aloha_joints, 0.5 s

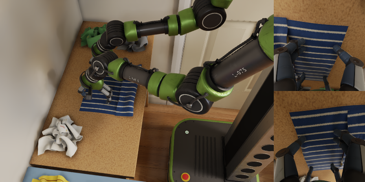R joints -12 9 75 -12 -47 -161, 574 -136 786, -2 0 -100, -100 3 2, 75, tips 0 -46 146, 12 45 147, -12 45 147. L joints -25 17 64 -21 -47 -146, 583 18 785, -2 1 -100, 100 0 -2, 75, tips 0 46 145, 12 -45 146, -12 -45 146. Torso joints 704. Base. Camera 310 586 1697, 10 -56 -82, -99 -14 -3
[-0.439, 0.304, 1.115, -0.372, -0.828, -2.541, 0.59, 0.000, 0.046, 0.145, 0.012, -0.045, 0.146, -0.012, -0.045, 0.146, -0.203, 0.164, 1.310, -0.203, -0.821, -2.819, 0.59, 0.000, -0.046, 0.146, 0.012, 0.045, 0.147, -0.012, 0.045, 0.147, 0.704, 0.000, 0.000, 0.000]

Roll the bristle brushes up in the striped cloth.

[-0.439, 0.312, 1.081, -0.381, -0.806, -2.528, 0.59, 0.000, 0.046, 0.145, 0.012, -0.045, 0.147, -0.012, -0.045, 0.147, -0.204, 0.168, 1.284, -0.208, -0.799, -2.812, 0.60, 0.000, -0.046, 0.146, 0.012, 0.045, 0.146, -0.012, 0.045, 0.146, 0.704, 0.000, 0.000, 0.000]
